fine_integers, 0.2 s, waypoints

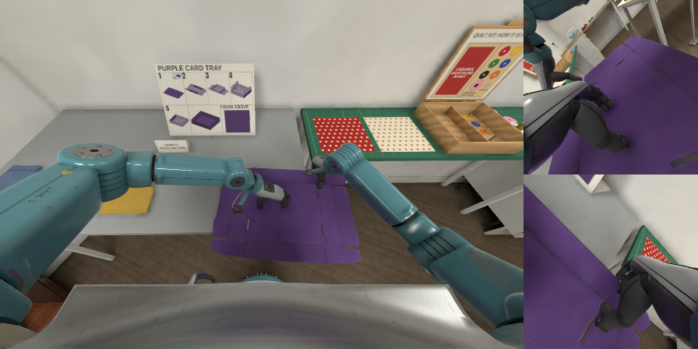R 496 -207 33, -16 0 -99, 99 -1 -16, 28, tips 16 18 106, 16 79 108, 6 43 75. L 393 -37 20, 0 -1 -100, -8 100 -1, 63, tips 16 -7 124, 21 -86 125, 5 -85 125. Base. Head 0 55. Camera 124 0 600, 57 0 -82, 0 -100 0
49555,-20685,3321,-21464,-21275,1761,2802,1610,1779,10625,1568,7853,10835,613,4311,7461,39301,-3683,1966,-1259,31353,-195,6344,1554,-723,12414,2062,-8586,12490,488,-8547,12510,0,0,0,-3,9612

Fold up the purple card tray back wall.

48491,-20384,3892,-21440,-21460,1622,2424,1600,1759,10617,1663,7043,10489,614,4367,7455,39412,-3376,1396,-1355,31383,13,6378,1535,-898,12513,2056,-8596,12487,305,-9000,12728,-2,2,1,-6,9611
